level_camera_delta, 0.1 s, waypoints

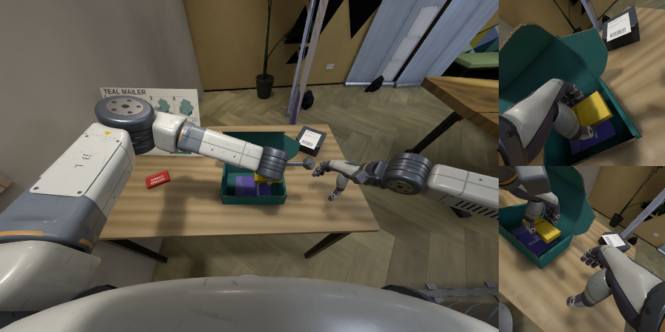R 250 481 295, -25 96 -7, -27 0 96, 80, tips 15 -1 124, 21 95 125, 4 94 125, -12 95 122, -28 96 106. L 70 507 362, 0 100 3, 0 3 -100, 51, tips 15 -7 124, 21 -72 125, 4 -73 125, -13 -72 122, -28 -70 109. Base. Head 0 52. Camera 1399, 0 79 62, 100 0 0

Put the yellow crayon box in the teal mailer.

R499500501500501500499t500500500i500499501m500499501r500501500l500501500 L500508500500499500486t500486499i500506499m500503499r500503499l500500500 B500500501
